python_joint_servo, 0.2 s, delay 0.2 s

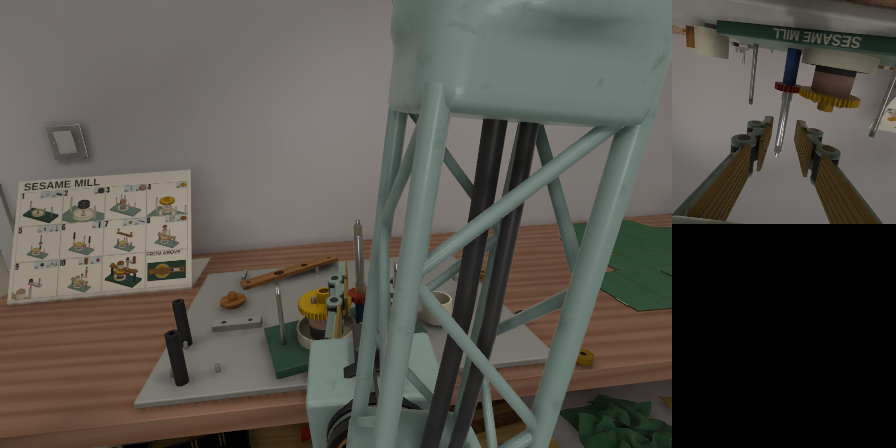R joints 92 65 124 93 98 -10, 348 -614 138, 99 -9 13, 10 99 -3, 35. Torso joints 160. Base. Camera -128 -547 372, 95 -7 -30, -10 -99 -6
arm.servo_j([1.598, 1.126, 2.160, 1.619, 1.706, -0.171])
arm.gripper.move(0.035)
torso.move(0.160)
base.move(0.000, 0.000, 0.000)

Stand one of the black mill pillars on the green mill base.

arm.servo_j([1.630, 0.948, 2.263, 1.584, 1.446, -0.228])
arm.gripper.move(0.041)
